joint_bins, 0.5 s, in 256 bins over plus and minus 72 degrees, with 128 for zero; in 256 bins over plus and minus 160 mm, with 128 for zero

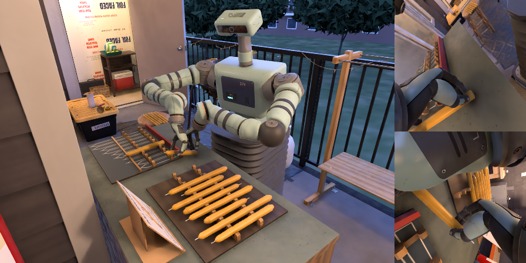R joints 83 43 -68 108 84 -77 10, 507 -16 930, 42 -24 -88, 8 97 -23, 15, tips 12 24 105, 19 51 105, 4 52 105. L joints 77 37 -67 117 91 -80 30, 387 -27 895, 8 17 -98, -10 98 16, 7, tips 12 -30 104, 18 -49 105, 3 -49 105. Torso joints 218. Base. Camera 1080 711 1468, -63 -64 -44, -70 71 -4

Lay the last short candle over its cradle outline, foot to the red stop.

128 128 128 128 129 128 128 2 128 128 128 128 128 128 128 128 128 130 137 131 132 137 127 122 87 128 136 128 128 120 128 128 120 128 128 128 128 128
